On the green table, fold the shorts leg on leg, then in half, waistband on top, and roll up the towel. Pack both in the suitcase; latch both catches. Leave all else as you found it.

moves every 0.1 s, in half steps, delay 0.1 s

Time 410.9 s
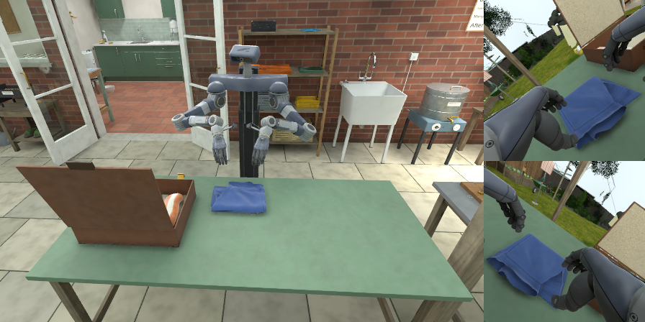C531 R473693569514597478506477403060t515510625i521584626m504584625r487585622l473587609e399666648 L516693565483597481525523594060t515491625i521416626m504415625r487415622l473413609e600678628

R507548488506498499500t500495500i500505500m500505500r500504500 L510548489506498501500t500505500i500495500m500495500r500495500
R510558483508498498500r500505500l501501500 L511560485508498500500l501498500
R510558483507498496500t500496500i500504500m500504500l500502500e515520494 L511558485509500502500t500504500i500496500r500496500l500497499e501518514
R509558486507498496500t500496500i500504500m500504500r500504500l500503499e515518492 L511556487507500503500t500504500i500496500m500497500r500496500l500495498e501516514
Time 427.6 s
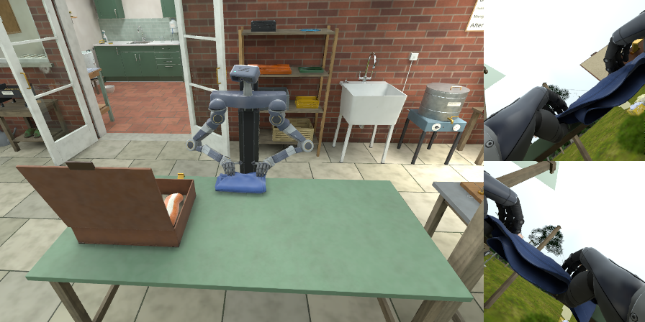C531 R482736592512536408513407466033t515523624i521573626m504569626r487569622l473571609e407731691 L523736589475536410518593532012t516462621i521436625m504435624r487436622l473435609e613727672

R500492500510500500500t500504500i500494500m500495500r500495500l500496500 L498492500508500500500t501491497i499508498m500504499r500502500l500502500
R500492500508500500500t500505500i500494500 L500492500508500500500t501491497i500508498m500504499r500502500l500502500
R502494501506500499500t500506499i500496499m500498499r500495500l500495500 L500494502506500501500t501493498i500507498
Rt501517495i500490497m500495498r500495500l500495500 L500496502504500499500t500496499i500506498m500502500r500502499l500502500
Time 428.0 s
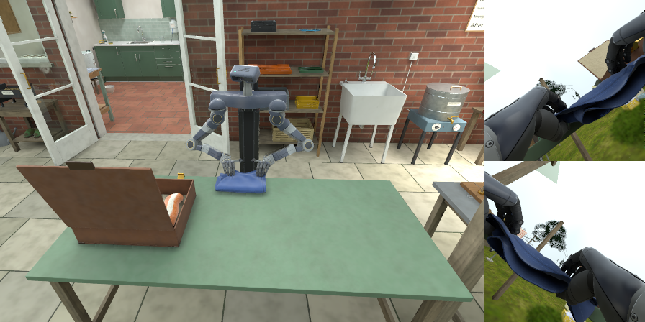C531 R482735592513543411512410459022t515528625i521567626m504564626r487564622l473566609e407731693 L523735589475543413518590539005t516459621i521439624m504438624r487439622l473438609e613727673

Rt502524491i500486495m500493497r500495500l500495500 Lt500498500i500505499r500502499
Rt502517494i500489497m500494498 Lt500500501i500504500l500502500
Rt501507498i500492498m500497499 Lt500502501i500503500m500500501r500502500
Rt500504499i499493498 Ll500502500
Rt500506498i499492498m500496499r500498499l500499500 Li500503499m500501500r500502500
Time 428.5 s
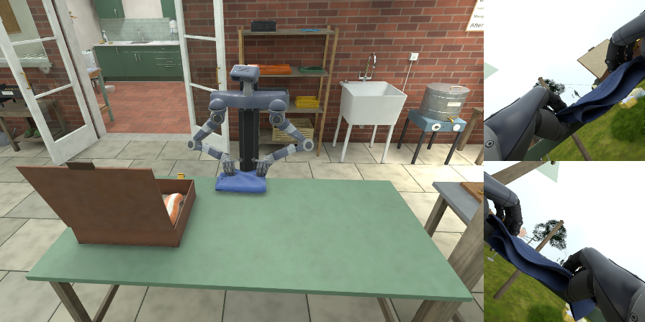C531 R482734592513543411512410458006t516541621i521563625m504561624r487559622l473561609e407731693 L523734589475544414518590540007t516462622i521440625m504439625r487442621l473440609e613726673

R500498502502500501500t501511496i499489497m500495499 L499498502t500495498i500505498m500503499
R503496503504500501500t501512495m500494498l500499500e506504509 L495496505502500500500t500493498i500506498
R503496503504500499500t502519492i500485495m501492497l500499500 L495494505504500501500t501485495i500510497m500504499
R503496505504500499500t502520491i500484495r500498500l500499500 L499494504504500501500t502478490i499514495m500506498
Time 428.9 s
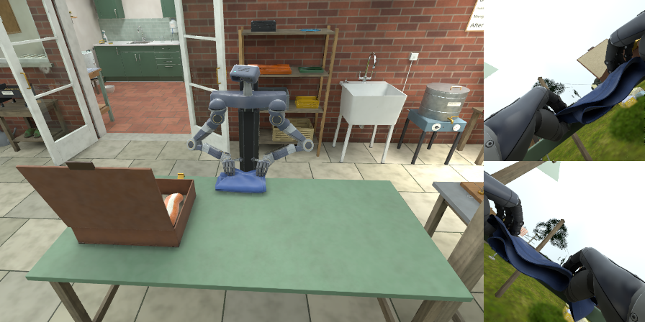C531 R482734592513545411512411457006t516541621i521562625m504560625r487558622l473560609e408731694 L523734589475544414518589541006t516461622i521441625m504440624r487443621l473441609e613727673

R501496504504500499500l500499500 L501496504504500499500t502478490r500501500l500501500
R500496502t502520491i499483494m500491497r500497500l500498500 L500496502t502479490i499516494m501507497r500502500l500502500
R500496502502500501500 L500496502502500500500e500502508
R500496502504500501500m500490496l500498500 L500496502504500499500t503479490i499517494m501508497r500502500
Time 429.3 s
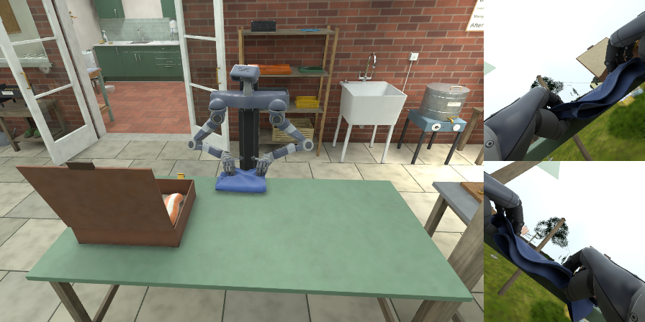C531 R482733593513547413512412454004t516542621i521562625m504560625r487557622l473558609e408732695 L523733590475547415518588543002t516458621i521440625m504441624r487444621l473443609e613727674

R500494502t502521490i499482494r500498500 L500496502l500501500
R500494502502500500500l500499500 L500494502502500501500i499518493
R500488498506500499500 L500488498506500501500t503478489r500502500l500501500
R499478494508500500500t502522490m500490496r500498499l500499500 L501478496510500498500m500508497
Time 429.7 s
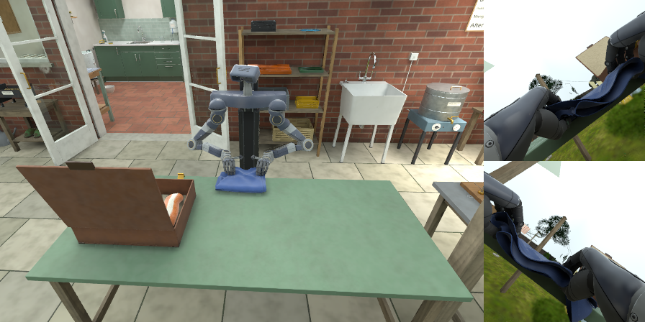C531 R483732592513549414512413452004t516542622i522562626m504560625r487556622l473556609e408732695 L523732590475549417518587546002t516458622i520440625m505441625r487445622l473444609e613727675

R498462490512500499500i498482493 L500462492512500499500l500501500
R497448486518502498500m501490496r500498499l500499500 L499448486516500500500
R498442482520502497500 L499440480520500499500i499518493
R499440480522500499500i500481493m501490496r501498500l500499500 L499440478522500497500t502477489
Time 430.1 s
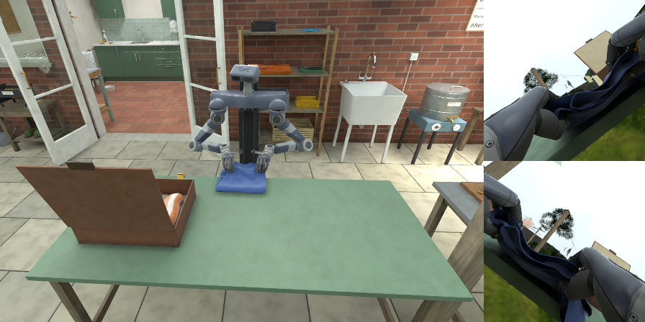C531 R482724590513559420510419442003t516542622i520561626m504559625r487554622l472555609e410733693 L523723587475559423519581556002t516458622i521440625m504442625r487447622l473445609e612728673

R498440474522498499500 L498442474522500497500
R497440468520500499500t503523489e490468394 L497440470520500499500i499518493l500501500e498464402
R497436460520500499500m501489496r500499500e484448380 L497438462520500499500m500508497r500501500
R497432453522500497500e486430380 L497434453522500499500
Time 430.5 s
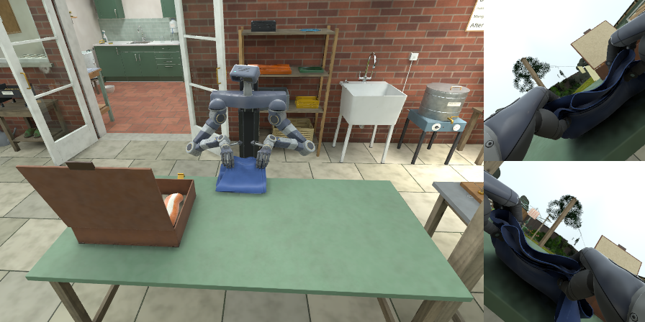C531 R481711583514571431511430429003t517542622i522561626m504559626r488553622l472555609e410730674 L522711580476571434520570568002t516458622i521441626m504442625r487447622l473445609e611723656

R497432451520500497500r500499500l500499500e490420394 L496434449522500499500i499519493
R497436451518500498500t502525488i498481493e496420411 L497434451518500500500t503476489m500508496
R497440451518500498500r500499500e502426428 L497440451516500500500
R497444451516500498500m500489495e503432442 L497444451516500500500t503475488m500509496r500501500l500501500
